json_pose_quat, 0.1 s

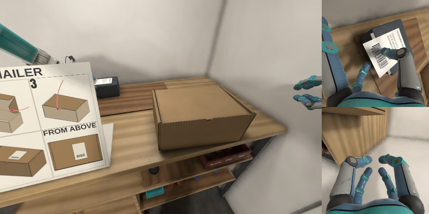R 573 -204 997, 74 46 -49, 67 -41 62, 23, tips 0 -18 123, 18 0 123, 0 18 123, -18 0 124. L 548 621 883, 66 -30 -69, 63 -28 72, 32, tips 0 23 123, 96 0 109, 0 -23 123, -96 0 109. Base. Head 24 36. Camera 156 36 1153, 74 33 -59, 41 -91 0
{"right": {"position": [0.573, -0.204, 0.997], "rotation": [0.060, 0.676, 0.538, 0.500], "gripper": 0.023, "thumb": [0.000, -0.018, 0.123], "index": [0.018, 0.000, 0.123], "middle": [0.000, 0.018, 0.123], "ring": [-0.018, 0.000, 0.124]}, "left": {"position": [0.548, 0.621, 0.883], "rotation": [0.330, 0.772, 0.501, 0.211], "gripper": 0.032, "thumb": [0.000, 0.023, 0.123], "index": [0.096, 0.000, 0.109], "middle": [0.000, -0.023, 0.123], "ring": [-0.096, 0.000, 0.109]}, "base": [0.000, 0.000, 0.000], "head": [0.418, 0.628]}

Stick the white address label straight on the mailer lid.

{"right": {"position": [0.573, -0.205, 0.997], "thumb": [0.000, -0.019, 0.123]}, "left": {"gripper": 0.028, "thumb": [0.000, 0.019, 0.123], "middle": [0.000, -0.019, 0.123], "ring": [-0.096, 0.000, 0.108]}}
